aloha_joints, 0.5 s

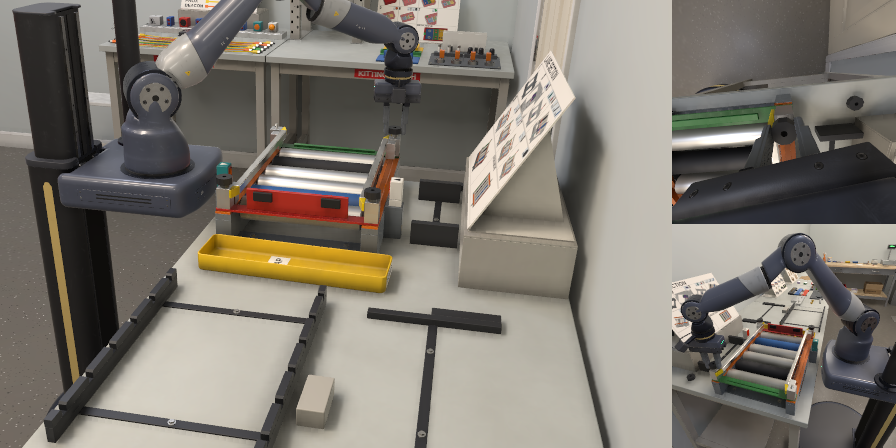R joints -30 54 56 0 70 -71, 566 290 146, 0 0 -100, 98 19 0, 31. Torso joints 570. Base. Camera 703 -1429 666, -15 90 -42, 98 17 3
[-0.521, 0.943, 0.979, -0.004, 1.219, -1.242, 0.29, 0.570, 0.000, 0.000, 0.000]

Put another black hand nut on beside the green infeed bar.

[-0.521, 0.946, 0.983, -0.002, 1.213, -0.142, 0.00, 0.570, 0.000, 0.000, 0.000]
